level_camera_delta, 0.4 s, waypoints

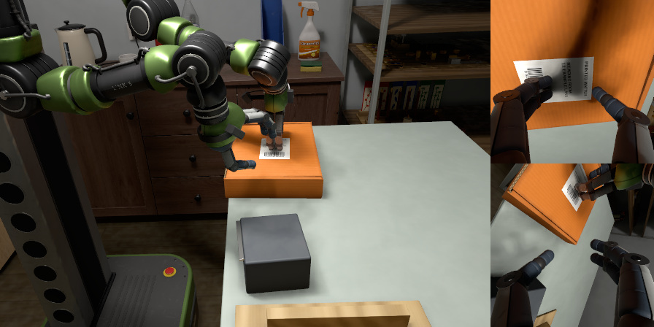R 12 362 676, 56 67 49, 50 -75 44, 55, tips 0 -37 145, 12 35 147, -12 35 146. L 68 451 895, 4 100 5, 23 -6 97, 59, tips 0 39 145, 12 -38 147, -12 -38 147. Base. Camera 526, -2 51 86, 100 4 0

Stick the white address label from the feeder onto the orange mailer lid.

R499500500500500500501t500500500i500500500m500500500 L497506475501500500501i500500500m500499500 B500500500
